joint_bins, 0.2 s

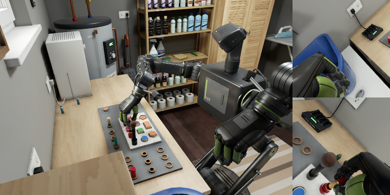R joints 103 31 -88 101 68 -80 66, 559 -68 111, 0 0 -100, 99 12 0, 5, tips 15 37 124, 24 58 125, 6 54 125, -10 43 56, -22 42 51. L joints 131 69 -87 84 96 -95 7, 478 421 304, 0 1 -100, -98 19 0, 0, tips 15 -41 123, 24 -49 125, 6 -50 125, -10 -41 61, -22 -40 55. Torso joints 338. Camera 786 659 674, -34 -80 -49, -91 41 -3

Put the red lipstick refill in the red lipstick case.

125 131 127 132 122 131 131 0 129 128 128 128 127 128 128 128 128 128 128 128 128 128 128 128 128 128 128 128 128 128 0 128 128 128 128 128 128 128 128 128 128 128 128 128 128 128 128
